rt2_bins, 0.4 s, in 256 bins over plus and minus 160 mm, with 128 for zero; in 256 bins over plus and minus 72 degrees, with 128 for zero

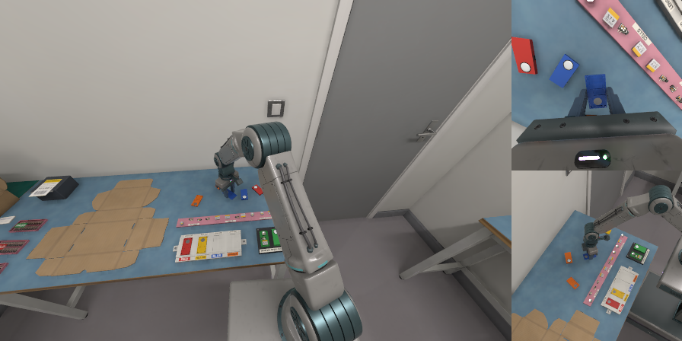R 572 250 60, 1 1 -100, -75 66 0, 35. Base. Camera 6 146 734, 73 -4 -68, -5 -100 0

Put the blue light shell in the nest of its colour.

0 43 143 129 128 128 92 178 128 128 128
